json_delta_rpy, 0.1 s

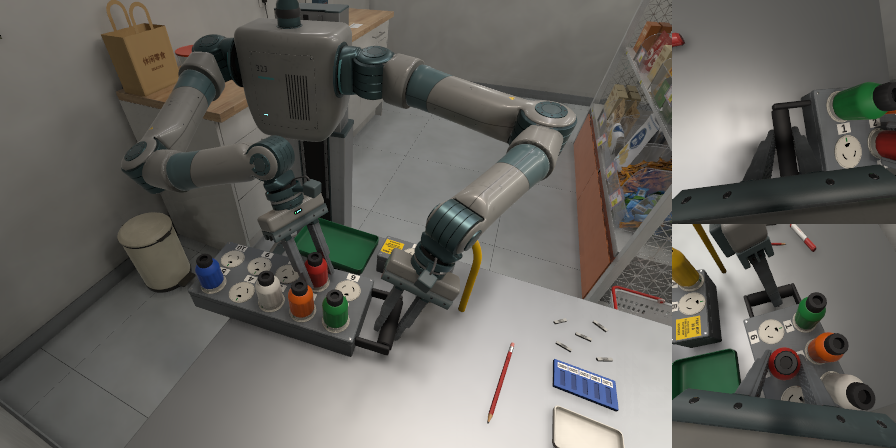R 567 251 88, 21 39 -90, 87 -49 0, 47. L 609 413 30, 23 -29 -93, -3 -96 29, 30. Camera 1000 440 646, -71 -24 -66, -31 95 -2

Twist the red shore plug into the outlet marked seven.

{"right": {"position": {"x": 0.9, "y": 0.3, "z": 0.0}, "rotation": {"roll": 0.0, "pitch": 0.0, "yaw": -2.5}, "grip": 0.29}, "left": {"grip": 0.00}}
